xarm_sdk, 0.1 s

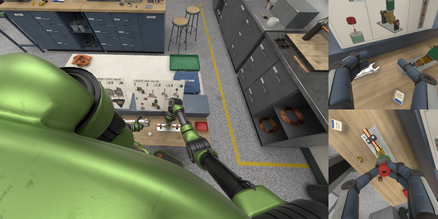R 392 148 932, 0 0 -100, 100 -3 0, 17, tips 0 -17 144, 12 17 146, -12 18 146. L 318 345 931, 82 1 -58, 2 -100 0, 65, tips 0 42 145, 12 -41 147, -12 -40 146. Base. Head 29 63. Camera 88 32 1817, 40 21 -89, 48 -88 0
right.set_servo_cartesian([392.2, 148.0, 932.4, 179.8, 0.1, 88.2])
right.set_gripper_position(118)
right.move_thumb(0.0, -17.4, 144.2)
right.move_index(11.5, 16.6, 145.6)
right.move_middle(-11.5, 17.8, 146.2)
left.set_servo_cartesian([318.4, 345.2, 931.0, 179.8, -54.7, 1.2])
left.set_gripper_position(439)
left.move_thumb(0.0, 41.5, 145.1)
left.move_index(11.5, -40.9, 146.8)
left.move_middle(-11.5, -40.5, 146.3)
base.move(0.0, 0.0, 0.0)
head.move(28.5, 63.1)

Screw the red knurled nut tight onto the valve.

right.set_servo_cartesian([393.1, 148.8, 933.0, 179.9, -0.2, 56.7])
right.set_gripper_position(16)
right.move_thumb(0.0, -6.6, 140.2)
right.move_index(11.5, 8.6, 142.9)
right.move_middle(-11.5, 7.0, 142.3)
left.set_servo_cartesian([318.4, 345.1, 931.0, 179.8, -54.7, 1.2])
left.set_gripper_position(444)
left.move_thumb(0.0, 41.7, 144.9)
left.move_index(11.5, -41.4, 146.8)
left.move_middle(-11.5, -40.8, 146.4)
